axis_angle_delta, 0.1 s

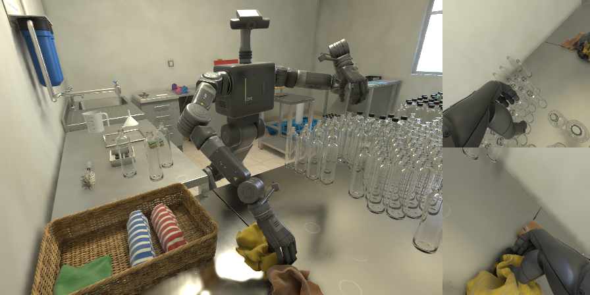R 590 -366 16, 2 0 -100, 99 12 2, 31, tips 15 24 124, 21 70 125, 4 70 125, -13 68 122, -28 71 109. L 437 184 393, 0 0 -100, -97 26 0, 46, tips 15 -16 124, 21 -78 125, 4 -78 125, -13 -78 122, -27 -80 110. Base. Camera 947 -806 604, -77 51 -38, 57 82 -4

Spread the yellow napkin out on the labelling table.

right position: -0.1 -0.1 -0.1; gripper: 2.2; thumb: 0.0 0.3 0.0; index: 0.0 -0.4 0.0; middle: 0.0 -0.4 0.0; ring: 0.0 -0.3 0.0; little: 0.0 -0.2 0.0
left position: 0.0 0.0 0.0; rotation: -0.97 0.26 -0.02 0.1; gripper: 4.6; thumb: 0.0 0.1 0.0; index: 0.0 0.0 0.0; middle: 0.0 0.0 0.0; ring: 0.0 0.0 0.0; little: 0.0 0.0 0.0
base: 0.0 0.0 0.0
